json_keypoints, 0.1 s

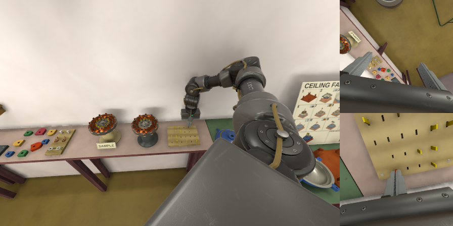R 418 -563 48, -1 1 -100, 67 74 0, 2. L 586 242 497, 0 0 -100, 0 100 0, 110. Base. Head -46 43. Camera 111 -64 690, 51 -52 -69, -72 -69 0
{"right": {"points": [419.4, -563.9, 168.0, 410.9, -571.2, 48.0, 425.4, -555.3, 47.9]}, "left": {"points": [585.9, 241.6, 617.5, 585.6, 307.0, 497.7, 585.6, 177.0, 497.3]}, "base": [0.0, 0.0, 0.000], "head": [-0.804, 0.752]}

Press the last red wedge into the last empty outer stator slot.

{"right": {"points": [418.1, -561.6, 181.5, 410.9, -568.8, 61.5, 424.4, -554.0, 61.5]}, "left": {"points": [586.2, 241.3, 618.8, 585.8, 306.7, 499.0, 585.8, 176.7, 498.6]}, "base": [0.2, 0.0, 0.000]}
